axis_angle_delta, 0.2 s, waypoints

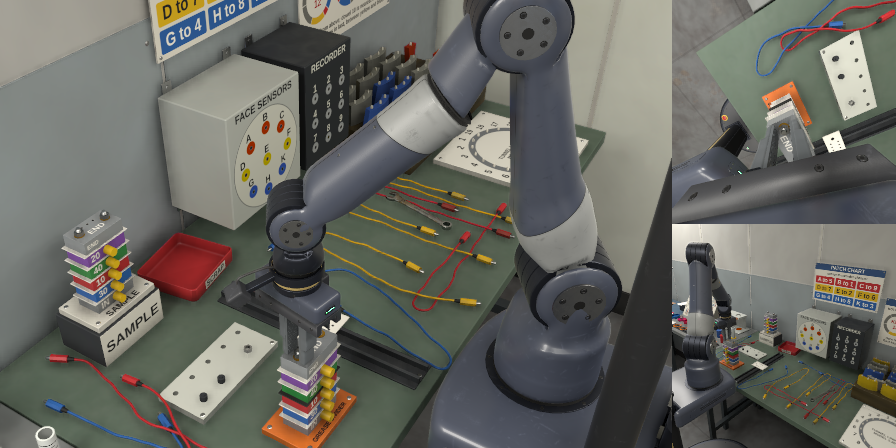R 347 193 167, 1 0 -100, 98 -17 1, 20. Base. Camera -93 826 943, 42 -69 -59, -85 -52 1

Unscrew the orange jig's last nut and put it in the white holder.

position: 0.0 0.0 0.1; rotation: 0.65 -0.73 -0.18 0.4; gripper: 0.0
base: 0.0 0.0 0.0
